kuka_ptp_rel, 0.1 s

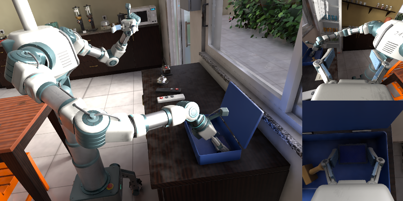R joints 58 43 -68 70 -131 48 34, 687 -342 24, 60 0 -80, -1 -100 -1, 79. L joints 38 37 -7 115 -47 83 -33, 353 131 412, -28 -96 -7, -96 28 9, 96. Torso joints 468. Camera 425 -899 582, 2 87 -50, 99 -9 -12

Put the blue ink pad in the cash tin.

R: GRIP(91.8)
